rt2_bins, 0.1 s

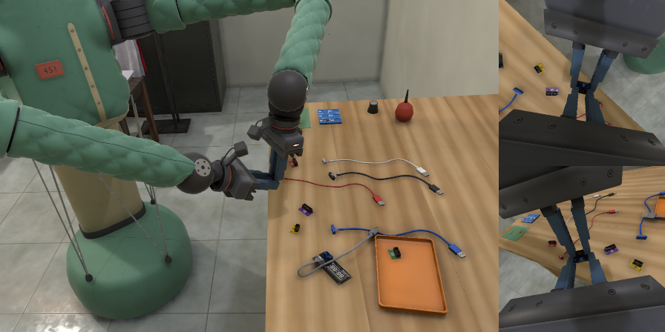R 743 281 70, 8 86 -50, 99 -10 -2, 24. L 745 301 88, -2 -17 -98, -99 10 0, 14. Camera 1389 -138 711, -69 39 -61, 55 83 -8

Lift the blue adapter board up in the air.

0 128 128 128 128 128 128 254 128 128 128 128 128 128 187
